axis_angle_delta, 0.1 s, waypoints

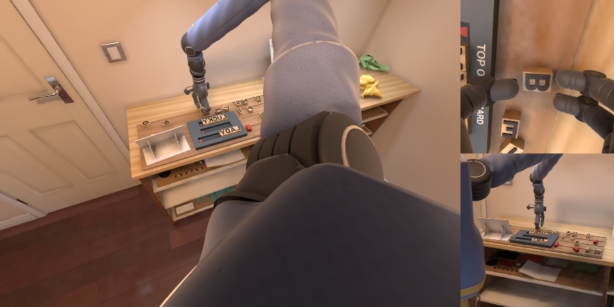R 670 -726 40, 1 -1 -100, 87 -50 1, 38, tips 0 -31 158, 15 29 160, -15 29 160. Base. Head -59 51. Camera 95 -75 709, 32 -53 -78, -86 -52 0

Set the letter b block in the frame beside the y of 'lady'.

position: 0.0 0.0 -0.7; rotation: -0.31 -0.95 -0.02 0.1; gripper: 3.7; thumb: 0.0 0.1 0.0; index: 0.0 0.0 0.0; middle: 0.0 0.0 0.0
base: 0.0 0.0 0.0
head: 0.1 0.0
